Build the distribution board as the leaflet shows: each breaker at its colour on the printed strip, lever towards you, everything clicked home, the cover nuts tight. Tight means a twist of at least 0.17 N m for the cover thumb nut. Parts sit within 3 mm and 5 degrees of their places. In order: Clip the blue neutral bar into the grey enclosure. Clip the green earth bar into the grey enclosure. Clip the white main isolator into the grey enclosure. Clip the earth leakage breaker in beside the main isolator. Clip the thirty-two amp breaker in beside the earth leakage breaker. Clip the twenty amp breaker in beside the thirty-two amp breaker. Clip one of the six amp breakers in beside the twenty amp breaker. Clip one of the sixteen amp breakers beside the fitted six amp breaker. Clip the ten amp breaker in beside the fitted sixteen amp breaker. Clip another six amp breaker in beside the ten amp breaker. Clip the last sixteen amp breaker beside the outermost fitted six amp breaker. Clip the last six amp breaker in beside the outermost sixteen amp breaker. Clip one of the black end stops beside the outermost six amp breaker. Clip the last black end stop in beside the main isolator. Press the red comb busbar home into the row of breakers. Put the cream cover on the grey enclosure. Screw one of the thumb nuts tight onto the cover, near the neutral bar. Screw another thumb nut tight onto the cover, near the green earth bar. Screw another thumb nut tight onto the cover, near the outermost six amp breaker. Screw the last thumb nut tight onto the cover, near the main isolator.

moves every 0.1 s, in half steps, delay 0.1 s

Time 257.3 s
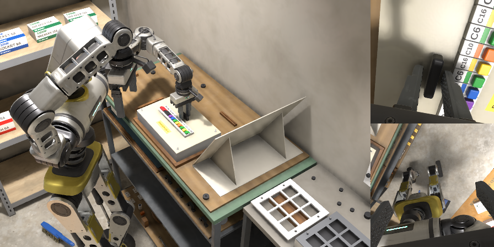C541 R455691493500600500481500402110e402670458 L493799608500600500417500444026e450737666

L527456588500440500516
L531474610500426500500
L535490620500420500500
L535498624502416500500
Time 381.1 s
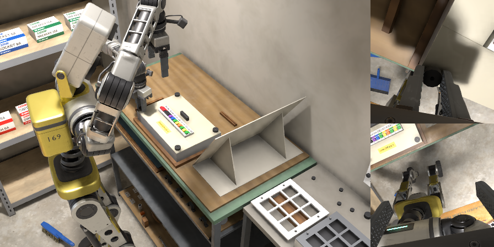C541 R475691540500600500539500408110e451670481 L446800621500600500564500423023e399744676

L500504498500620500500
L500504498500620500500
L500504498500620500500
L500504498500618500500
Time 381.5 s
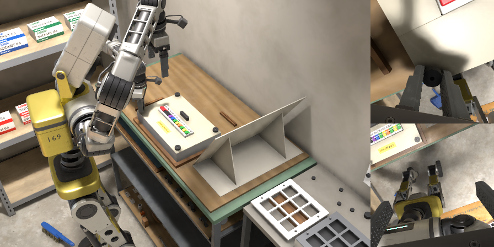C541 R475691540500600500539500408110e451670481 L446800621500600500480500402023e399743676

L500504498500618500500e502492500
L500502498500620500500
L500502498500620500500
L500502498500620500500
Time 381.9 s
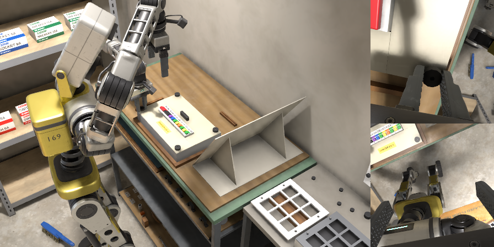C541 R475691540500600500539500408110e451670481 L446800621500600500412500453023e399742676

L500502498500620500500e504490500
L500502498500620500500
L500502500500620500500
L500502500500620500500
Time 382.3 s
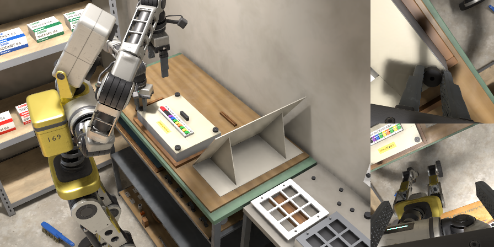C541 R475691540500600500539500408110e451670481 L446800621500600500408500539023e400740676

L500502500500618500500
L500502500500618500500e502490500
L500502500500618500500
L500502500500616500500
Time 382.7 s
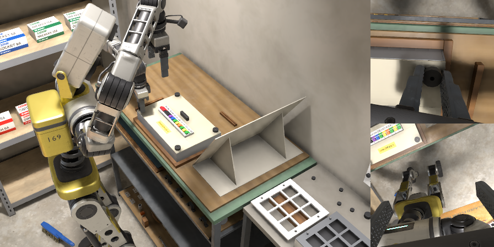C541 R475691540500600500539500408110e451670481 L446800621500600500472500596023e400739676

L500502500500600500500
L500502500500572500510
L500500500500512500508
L500498500500452500500
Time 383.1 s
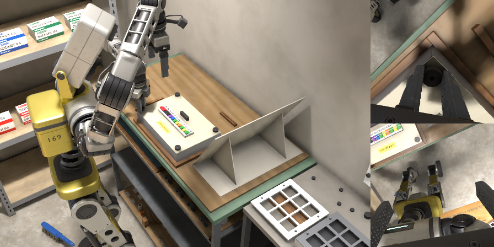C541 R475691540500600500539500408110e451670481 L446800621500600500543500590028e400739676

L502498500502412500500
L500500500502392500500e502500500
L500500500500384500500
L500500498500382500500
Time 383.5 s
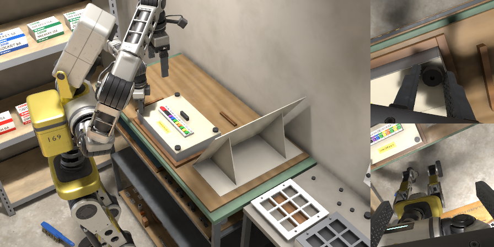C541 R475691540500600500539500408110e451670481 L446800621500600501489499599031e400739676

L500500500500382500500e500500500
L500500500500382500500
L500500500500382500500
L500500500500382500500
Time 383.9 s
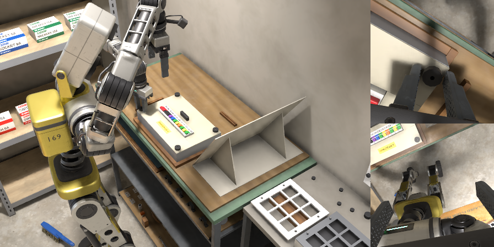C541 R475691540500600500539500408110e451670481 L446800621499600500416499554031e400740676

L500500500500382500500
L500500500500382500500e498502500
L500500500500382500500
L500500500500382500500
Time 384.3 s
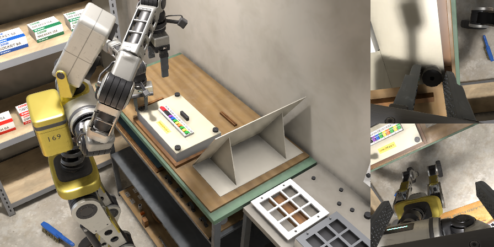C541 R475691540500600500539500408110e451670481 L446800621500600499405499468031e400741676

L500500500500382500500
L500500500500382500500e500500500
L500500500500382500500
L500500500500382500500
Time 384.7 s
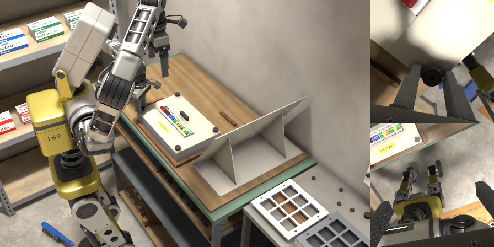C541 R475691540500600500539500408110e451670481 L446800621500600499465499406031e399742676

L500500500500382500500
L500500500500384500500
L500500500500384500500e500502500
L500500500500382500500
